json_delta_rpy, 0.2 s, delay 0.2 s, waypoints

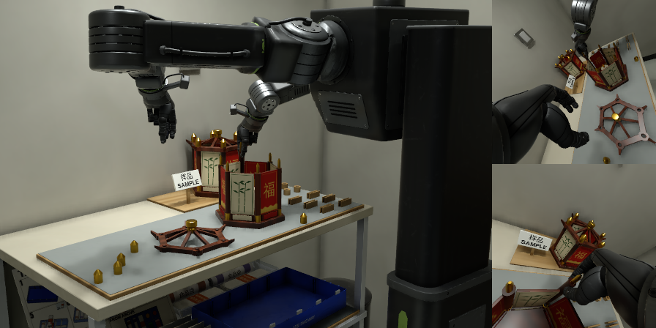R 613 -49 179, 5 13 -99, 93 -36 0, 4, tips 12 26 104, 13 49 106, 6 37 54, -8 34 49, -16 32 47. L 450 275 284, 0 -1 -100, -76 65 0, 43, tips 12 -11 104, 20 -67 105, 6 -67 105, -8 -34 55, -18 -33 50. Base. Camera -704 883 507, 79 -57 -22, -58 -81 0

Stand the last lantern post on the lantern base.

{"right": {"position": {"x": -4.3, "y": 2.4, "z": -5.0}, "rotation": {"roll": -0.5, "pitch": 0.4, "yaw": 0.7}, "grip": 0.00, "thumb": {"thumb_x": 1.4, "thumb_y": 12.5, "thumb_z": -3.7}, "index": {"index_x": 2.1, "index_y": -11.4, "index_z": -4.2}, "middle": {"middle_x": -0.1, "middle_y": -0.1, "middle_z": 0.4}, "ring": {"ring_x": -0.1, "ring_y": 0.1, "ring_z": 0.5}, "little": {"little_x": 0.6, "little_y": 0.0, "little_z": 0.4}}, "left": {"position": {"x": 0.1, "y": -0.7, "z": 0.1}, "rotation": {"roll": -0.1, "pitch": -0.1, "yaw": -0.7}, "thumb": {"thumb_x": 0.4, "thumb_y": -0.3, "thumb_z": -0.1}, "index": {"index_x": 0.0, "index_y": -0.1, "index_z": 0.0}, "ring": {"ring_x": 0.0, "ring_y": 0.7, "ring_z": 0.1}, "little": {"little_x": 0.3, "little_y": 0.0, "little_z": 0.7}}, "base": {"forward": 0.1, "left": 0.0, "turn_left": 0.0}}
